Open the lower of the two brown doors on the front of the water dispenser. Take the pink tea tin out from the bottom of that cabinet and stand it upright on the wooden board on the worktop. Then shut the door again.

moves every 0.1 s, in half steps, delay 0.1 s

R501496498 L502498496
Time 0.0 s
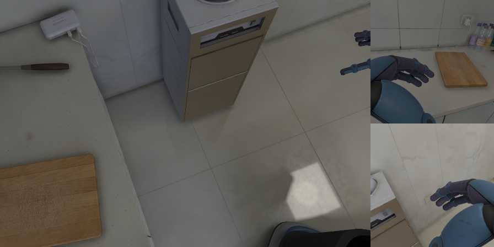C570 R623698371431564534551510585116t515473639i523611642m506611642r489611637e753701379 L523696236470565570592502538116t515527639i523389642m506389642r489388637e525704099

R492498503501494498500t500503501i500496500m500496500r500496500e502492496
R477500512500486496500t500506502i500493500m500493500r500493500e512480488
R465504520500478491500t500509502i500490500m500490500r500490500e505488493 L501496498
R455508522499472488500t500510501i500490500m500489500r500489500e492510509
R449514526499466488500t500509503i500489500m500489500r500489500 L501498498499500502500
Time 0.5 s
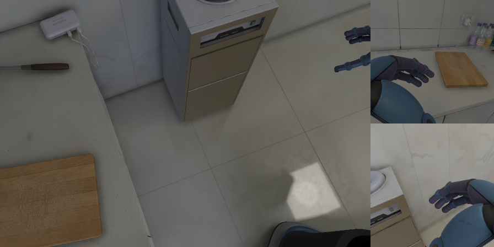C570 R617700373431567525541508591106t515481641i523602642m506602642r489603637e754699377 L523696236470565569592502538116t515527639i523389642m506389642r489388637e525704099

R445520526500464489500t500509501i500489500m500489500r500489500 L501498498
R446524524502464490500t500512501i500489500m500489500r500490500 L501496498497500501500
R447528522504464491500t500512500i500490500m500489500r500489500
R445534520504464491500t500505499i500495500m500495500r500495500e473536521
R446538518504464491500t500503500i500495500m500495500r500495500 L500498496500498500500
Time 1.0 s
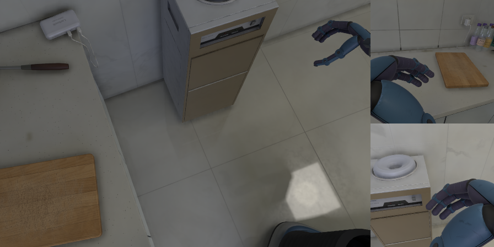C570 R603707380433575503510505599072t515497643i523585642m506585642r490585637e748708383 L523696236470566568592503538116t515527639i523389642m506389642r489388637e525704100

R447542516505464493500t500504498i500496500m500496500r500496500
R447546516506464496500t500507499i500496500
R450548515506464496500t500501500 L502498496499500502500
R451554511505464498500t500509502i500492499m500496499
R452558510506464501500t500501500i500499500m500499500
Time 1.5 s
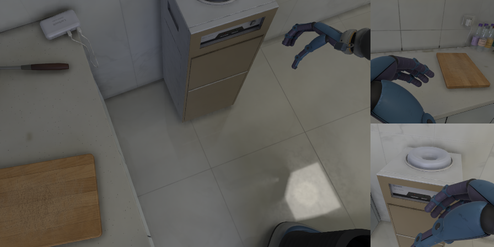C570 R588721384441579485476501597065t515500643i523580642m506580642r490581637e743716387 L522697236469567568592504539116t515527639i523389642m506389642r489388637e525704100

R453562508508464501500t500507501i500497499m500498499
R456568507509464504500t500498499i500504500m500502500 L501498498498500499500
R456574505508464506500
R461576505508464506500i500503501m500502501 L501498498499500502500
R462580501509464508500
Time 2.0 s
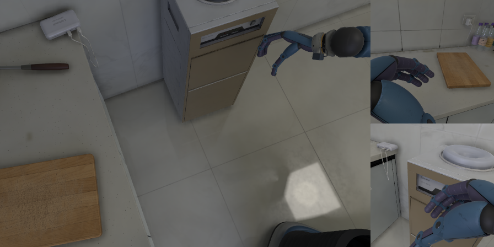C570 R576740385447580471445493583061t515504643i523579642m506580642r490581637e740720388 L522697236469567567592504539116t515527639i523389642m506389642r489388637e525703100

R465584500510466513500
R468588499511468516500 L502496496500498500500
R472592499512470518500
R477594498513472521500 L501498498497500501500
R481596498514474523500
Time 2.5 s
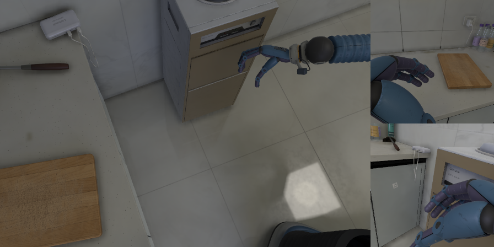C570 R567764386447576463424477561062t515503643i523580642m506580642r490581637e737726390 L522697236468567566592505539116t515527639i523389642m506389642r489388637e525703100

R486596498515478526500
R490578498512486523500
R496544498509494515500
R499520497505498509500
R502514496504498506500
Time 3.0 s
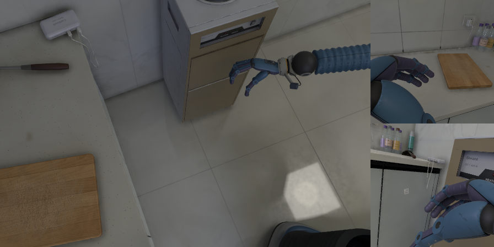C570 R564784386439570463423457547062t515503643i523580642m506580642r490581637e734733391 L522697236468568566592506539116t515527639i523389642m506389642r489388637e525703101

R500516496504498506500
R499516497504498506500
R499518497504498506500
R502516496504498506500
R502516496503498508500
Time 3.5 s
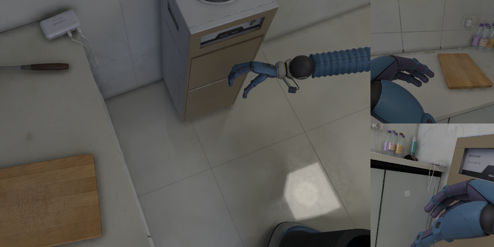C570 R563789386436568464424452543062t515503643i523580642m506580642r490581637e734736391 L522697236468568566592506539116t515527639i523389642m506389642r489388637e525703101

R502516496505500509500e502554496 L500498496499498502500
R502524495507500510500e511578490 L500498496
R505534498508502512500e518598484
R509540504511502516500e520608478
R513548506512502518500e522608475
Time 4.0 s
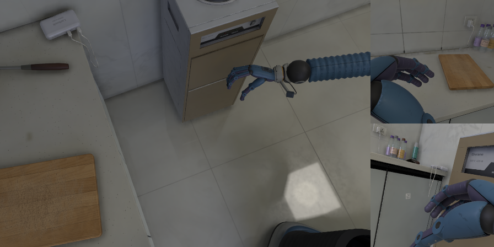C570 R562794386432565465427445541062t515503643i523580642m506580642r490581637e734744391 L522697236467568565591507540116t515527639i523389642m506389642r489388637e525703101

R513550506512504518500e519606471
R511552505516508524500e518628458
R514564508518512528500e523654438 L500498496498500499500
R519568512521516527500e521662422
R520562515522520525500e516654413 L502496496499500502500
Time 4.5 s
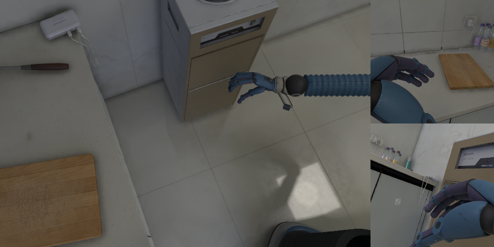C570 R565808389419555477441428536062t515503643i523580642m506580642r490581637e740777380 L522698236467569565592507540116t515527639i523389642m506389642r489388637e524703101

R521556516521522522500e511646405
R522552519520526520500e506638398 L500498496499498502500
R523546521518528519500e498626394 L500498496
R525544522517528516500e491618391
R525542522519530512500e483608390 L501498498498500499500
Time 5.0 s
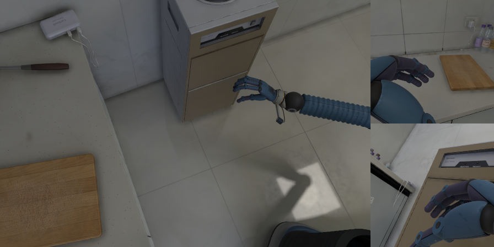C570 R570824396408538508466411531062t515503643i523580642m506580642r490581637e743813355 L522698235465569564591508541116t515527639i523389642m506389642r489388637e525702101

R526540520518532510500e475600388 L501498498
R525536522518534510500e468592388
R525534522516534509500 L500498496499500502500
R525532522515536506500
R525530522514536504500 L502498496499498502500
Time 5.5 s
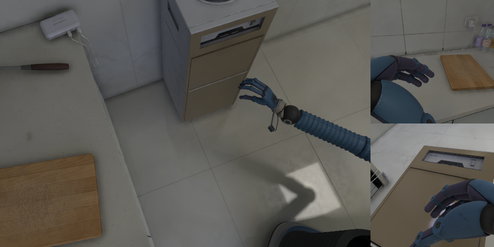C570 R577834404412526540482405524062t515503643i523580642m506580642r490581637e737839326 L521698235465569563591509540116t515527639i523389642m506389642r489388637e524702101

R525530522512536503500
R523528521510536502500 L501498498
R522528520509538500500 L501498498498500499500
R521528518507538499500e421542406
R519526517505538498500e416534413 L501496498499500502500
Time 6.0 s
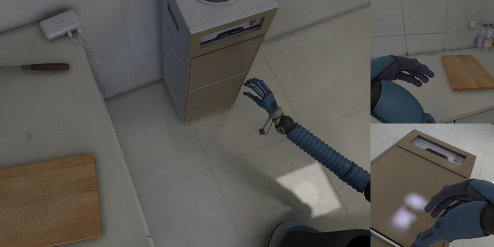C570 R585843411431520569490402519062t515503643i523580642m506580642r490581637e721855298 L521698235465570562591509541116t515527639i523389642m506389642r489388637e524702102

R519526517504538495500e407528413
R515524515502538495500e398522414
R511524514501536494500 L503498499497498501500
R510522511498532495500
R508516508498526495500e430504456 L502498501
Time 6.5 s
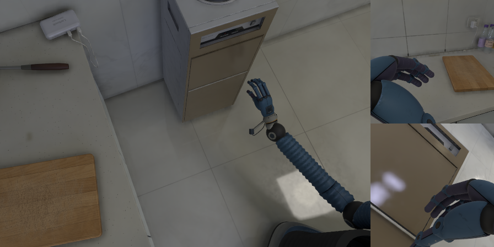C570 R590850417458521588492402519062t515503643i523580642m506580642r490581637e697861276 L521698234463570561590511542116t515527639i523389642m506389642r489388637e524702102

R503506503499514497500
hold
hold
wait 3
L505494502
L505492502
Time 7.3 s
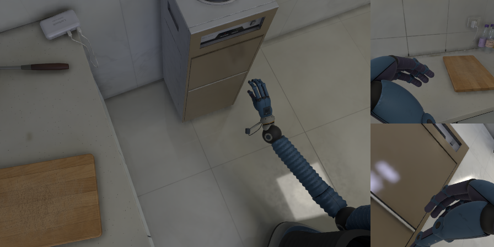C570 R591852418466522591492402521062t515503643i523580642m506580642r490581637e688862270 L521698234463570561590511542116t515527639i523389642m506389642r489388637e524702102

R502496501
hold
hold
R501498503
R494500519498502499500
